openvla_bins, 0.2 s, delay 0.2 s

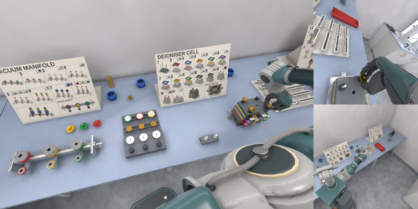R 556 8 704, 0 57 82, 94 28 -20, 11, tips 11 29 124, 27 57 126, 5 53 123, -10 43 56, -22 42 51. Base. Head -27 55. Camera 714, 0 -57 -82

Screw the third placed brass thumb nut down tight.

128 129 128 129 137 141 0 128 128 128 128 128 128 128 128 128 128 128 128 128 128 128 128 128 128 128 128
